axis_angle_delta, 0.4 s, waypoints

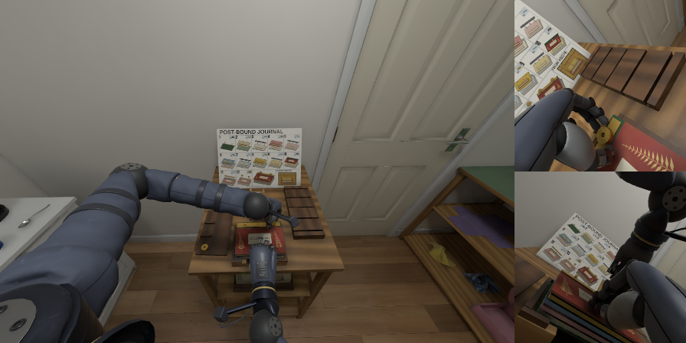R 398 121 77, 68 25 -69, 65 24 72, 0, tips 12 49 122, 22 49 125, 3 52 127, -13 46 121, -28 49 109. L 507 95 87, 0 0 -100, -99 15 0, 29, tips 15 -24 124, 23 -69 126, 6 -69 125, -10 -40 66, -21 -39 60. Base. Camera 131 28 631, 74 25 -63, 32 -95 0

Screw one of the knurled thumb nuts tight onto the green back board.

right position: 0.1 0.0 -0.3; rotation: -0.91 0.37 0.20 0.3; thumb: 0.3 -0.1 0.0; index: -0.1 -0.5 -0.2; middle: 0.1 -0.6 -0.2; ring: 0.0 0.1 0.1; little: 0.0 0.1 0.0
left position: 0.0 0.1 0.0; rotation: 0.03 0.01 -1.00 2.1; gripper: 1.8; thumb: 0.0 -0.6 0.0; index: 0.0 1.0 0.0; middle: 0.1 0.3 0.0; ring: 0.0 0.0 -0.1; little: 0.0 0.0 0.0
base: 0.0 0.0 0.0
